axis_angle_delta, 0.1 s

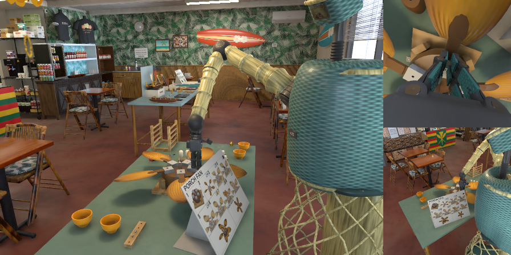R 534 -369 893, 0 0 -100, 34 94 0, 9. Base. Camera 752 984 1491, -14 -95 -27, -99 15 -2

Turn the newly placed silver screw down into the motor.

position: 0.3 0.3 -0.1; rotation: -0.01 0.02 -1.00 19.7; gripper: 0.0
base: 0.0 0.0 0.0
